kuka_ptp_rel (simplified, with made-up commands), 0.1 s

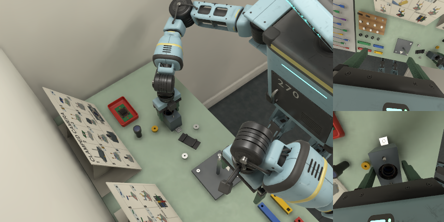R joints 87 70 -94 111 77 -73 -47, 399 -375 62, 0 0 -100, -100 0 0, 72. L joints 115 22 -70 84 98 -115 65, 485 116 405, 0 0 -100, 0 -100 0, 110. Torso joints 488. Base. Camera 761 294 1208, -26 -50 -83, -81 58 -9

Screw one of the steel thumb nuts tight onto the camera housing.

; hold
